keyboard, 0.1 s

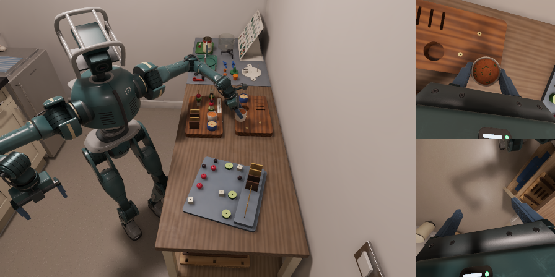R -545 777 474, 0 100 0, 72 0 69, 110. L 184 890 1121, 50 87 -4, -8 0 -100, 57. Base. Camera 1011, 0 70 72, 100 0 0

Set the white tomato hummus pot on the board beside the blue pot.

L> d6 w23 q1 x3
